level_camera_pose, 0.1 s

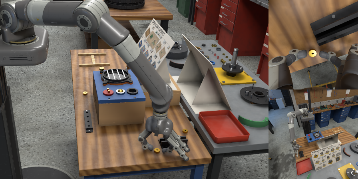R 141 884 1117, 2 100 0, 97 -2 -26, 36, tips 0 -31 157, 30 122 159, 0 28 160, -30 125 157. Base. Camera 1694, 2 47 88, 100 -5 0
R535721529502600500597498474036t500500500i500500500m500500500r500500500 B500500500

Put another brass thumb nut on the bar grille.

R535722529503600500597497474035t500499500i500503497
